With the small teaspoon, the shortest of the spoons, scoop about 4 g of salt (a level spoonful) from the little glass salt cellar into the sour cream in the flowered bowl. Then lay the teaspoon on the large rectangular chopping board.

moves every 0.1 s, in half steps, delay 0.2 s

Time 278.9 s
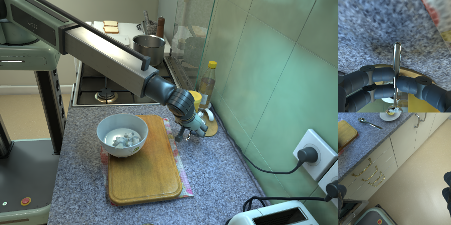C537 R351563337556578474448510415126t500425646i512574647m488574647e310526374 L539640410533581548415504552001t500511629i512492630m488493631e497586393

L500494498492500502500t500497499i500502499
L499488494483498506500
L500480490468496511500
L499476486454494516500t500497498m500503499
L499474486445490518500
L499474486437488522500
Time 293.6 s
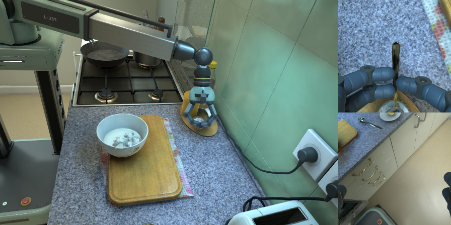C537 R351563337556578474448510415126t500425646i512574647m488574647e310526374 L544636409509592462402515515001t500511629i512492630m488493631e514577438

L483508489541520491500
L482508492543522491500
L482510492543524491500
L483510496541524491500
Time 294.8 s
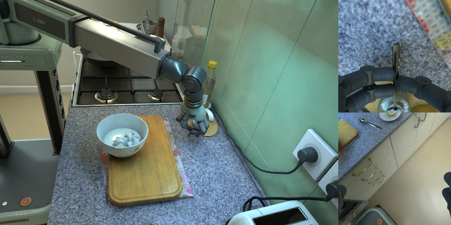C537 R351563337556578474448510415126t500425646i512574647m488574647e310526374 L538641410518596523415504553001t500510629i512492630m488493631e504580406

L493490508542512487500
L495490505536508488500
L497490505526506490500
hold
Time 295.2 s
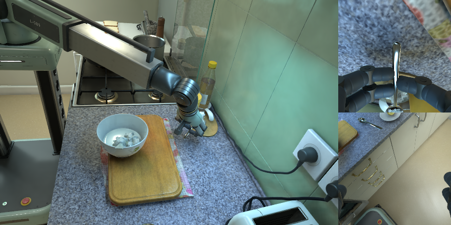C537 R351563337556578474448510415126t500425646i512574647m488574647e310526374 L537640411527586542419497559001t500510629i512492630m488493631e499583397

hold
L498498500504500499500
hold
hold
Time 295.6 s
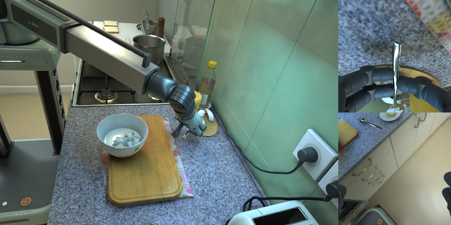C537 R351563337556578474448510415126t500425646i512574647m488574647e310526374 L537639412530583548420495559001t500510629i512492630m488493631e498585395

hold
hold
hold
hold
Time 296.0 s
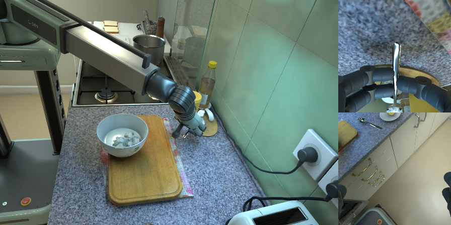C537 R351563337556578474448510415126t500425646i512574647m488574647e310526374 L537639412530582548420494559001t500510629i512492630m488493631e498585394

hold
hold
L498488500
L496476499
L484456491498502500500t500497498m500503498
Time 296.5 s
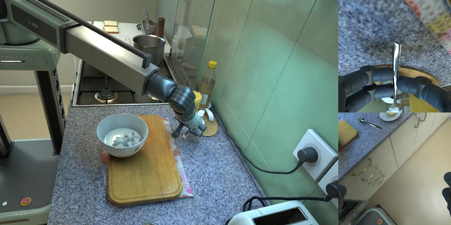C537 R351563337556578474448510415126t500425646i512574647m488574647e310526374 L537639412530582548420494559001t500510629i512492630m488493631e498585395

L469438482497502503500
L446422469495504503500
L427414459493506504500
L411414450491508504500
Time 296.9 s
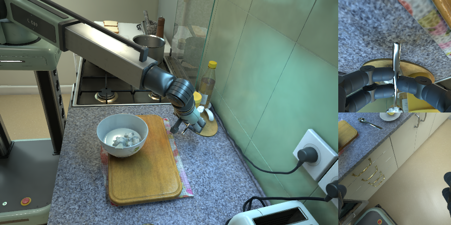C537 R351563337556578474448510415126t500425646i512574647m488574647e310526374 L534631409529583547420495560001t500511630i512492630m488493631e494577394

L402418444491508506500
L394426439491508506500
L392432436492508508500
L387442435490508508500
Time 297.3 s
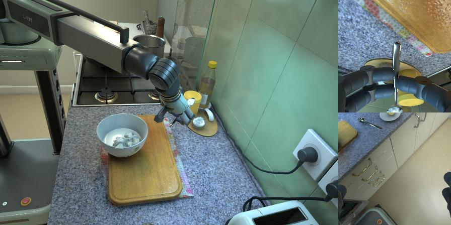C537 R351563337556578474448510415126t500425646i512574647m488574647e310526374 L517617400529587540424496564001t500511630i512492630m488493631e480565390

L385448435490508510500
L383458434488510511500
L381468432487510513500
L381478432485510514500
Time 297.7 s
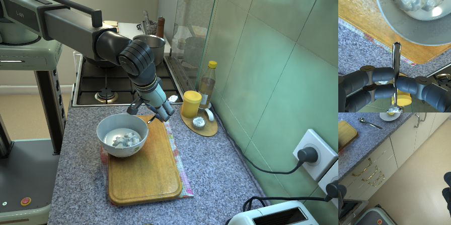C537 R351563337556578474448510415126t500425646i512574647m488574647e310526374 L501610390527590534427496568001t500511630i512492630m488493631e465556385

L381488432485510516500
L383500434483512518500
L383510436480512521500
L391522440477512526500
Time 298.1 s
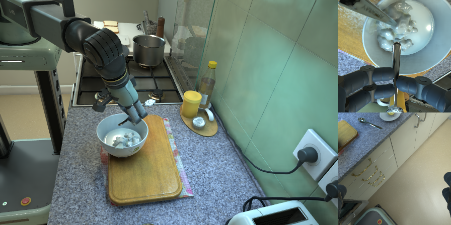C537 R351563337556578474448510415126t500425646i512574647m488574647e310526374 L482608379522594525431496572001t500511630i512492630m488493631e451552382

L402528448474510530500
L431518464467506536500
L460500478458502544500
L489484494453498549500
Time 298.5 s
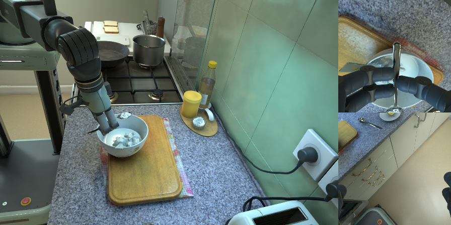C537 R351563337556578474448510415126t500425646i512574647m488574647e310526374 L465612370508599511436497577001t500511630i512492630m488493631e444553382

L510474506448496554500
L522474516447494555500
L527476521447494555500
L530482524447494555500
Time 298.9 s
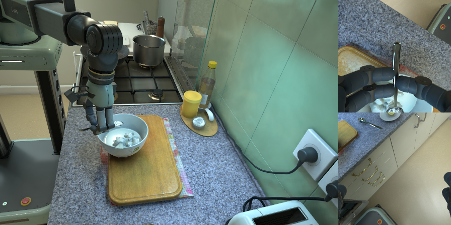C537 R351563337556578474448510415126t500425646i512574647m488574647e310526374 L464609369480597484436499576001t500511630i512492630m488493631e457552395

L533484528446492553500
L536490531446492553500
L538492533446492553500
L536494533446494551500
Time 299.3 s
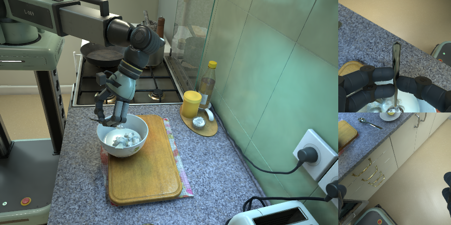C537 R351563337556578474448510415126t500425646i512574647m488574647e310526374 L468606373455578457433501574001t500511630i512492630m488493631e474559411

L534494532449494548500
L526494525460494540500
L518496518470496529500
hold
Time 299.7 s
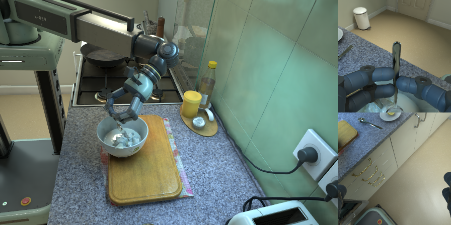C537 R351563337556578474448510415126t500425646i512574647m488574647e310526374 L474605377439548437429503571001t500511630i512492630m488493631e487573424

hold
hold
hold
hold
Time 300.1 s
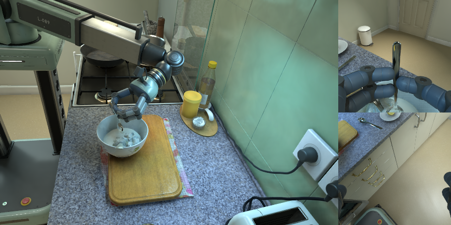C537 R351563337556578474448510415126t500425646i512574647m488574647e310526374 L475605378437539433428503570001t500511630i512492630m488493631e490578427

hold
hold
L500488502499502494500
L503476505495504487500
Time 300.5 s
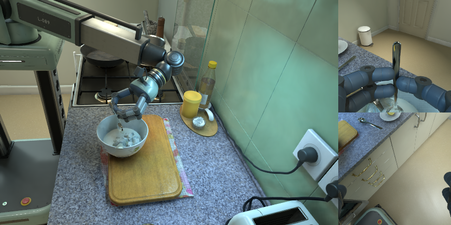C537 R351563337556578474448510415126t500425646i512574647m488574647e310526374 L475605378437539433428503570001t500511630i512492630m488493631e490578427

L508464510490514465500
L512458518483522442500
L515454523479534423500
L519454529478542411500
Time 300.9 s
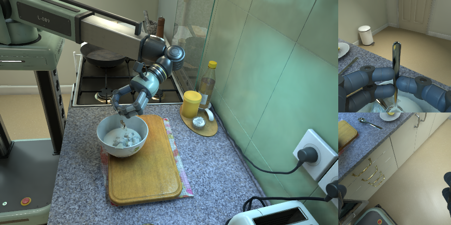C537 R351563337556578474448510415126t500425646i512574647m488574647e310526374 L476600380440548435437522574001t500511630i512492630m488493631e489571427

L524454534479552406500
L527456539482558408500
L530458543486562409500
L533462546488566410500
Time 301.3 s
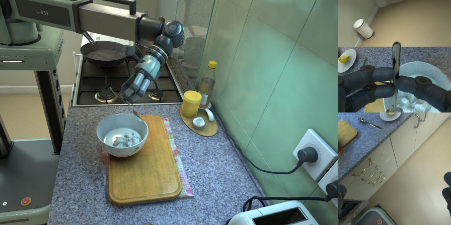C537 R351563337556578474448510415126t500425646i512574647m488574647e310526374 L480594385452566442472551582001t500511630i512492630m488493631e486555428

L533470548493572411500
L533478548498576415500
L534488550503578420500
L535498550508582423500
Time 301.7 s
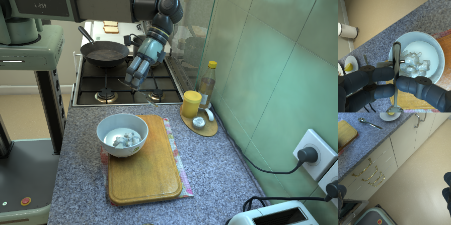C537 R351563337556578474448510415126t500425646i512574647m488574647e310526374 L486590393469583454530555578001t500511630i512492630m488493631e481543429

L535512550512584426500
L535528548515586429500
L533548548520586434500
L533572548524582440500
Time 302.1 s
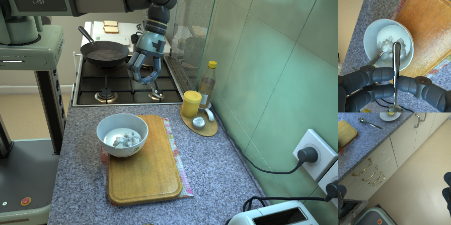C537 R351563337556578474448510415126t500425646i512574647m488574647e310526374 L492592401489594468579528554001t500511630i512492630m488493631e476539429

L533604548521562454500
L530632545514538472500
L525652538507518486500
L519658529
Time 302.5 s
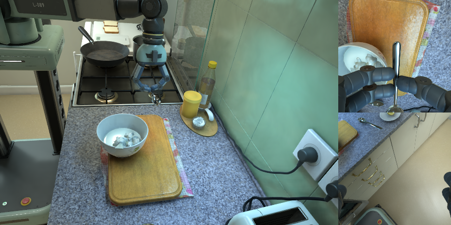C537 R351563337556578474448510415126t500425646i512574647m488574647e310526374 L499610410506598480598498521001t500511630i512492630m488493631e471550430

L510646518
L506624511
L503594505
L500566502
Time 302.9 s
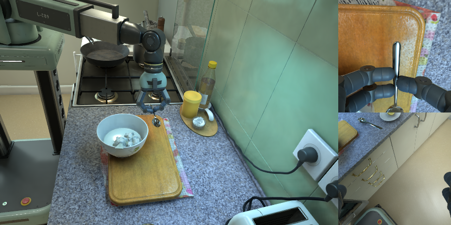C537 R351563337556578474448510415126t500425646i512574647m488574647e310526374 L501631413507598480598497519001t500511630i512492630m488493631e473569433

L498542500
L498526500
L498518500
L500514500
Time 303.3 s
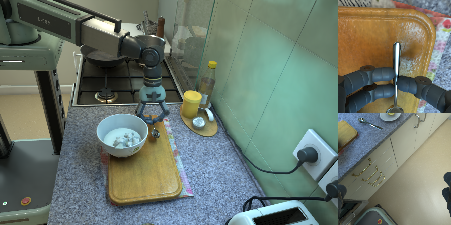C537 R351563337556578474448510415126t500425646i512574647m488574647e310526374 L501640414507598480598497519001t500511630i512492630m488493631e473577433

L500512500
L500512498
hold
L498504498
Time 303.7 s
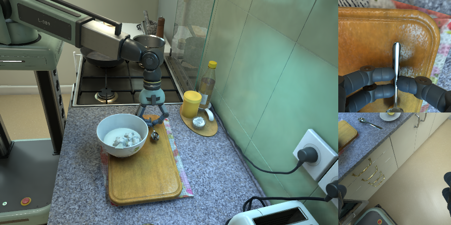C537 R351563337556578474448510415126t500425646i512574647m488574647e310526374 L501643414507598480598497519001t500511630i512492630m488493631e473579433

hold
hold
hold
L500500500
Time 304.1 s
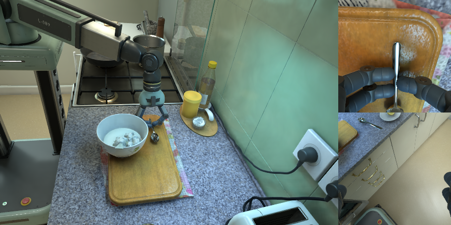C537 R351563337556578474448510415126t500425646i512574647m488574647e310526374 L501643413507598480598496519001t500511630i512492630m488493631e473579433

L500504500
L500508500
L500510500
L498512500500502500500
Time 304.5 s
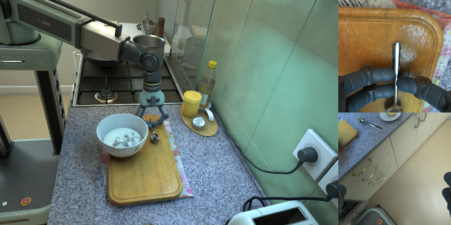C537 R351563337556578474448510415126t500425646i512574647m488574647e310526374 L501644413507598480598496519001t500511630i512492630m488493631e473580433

L498498500500500500500
hold
hold
hold
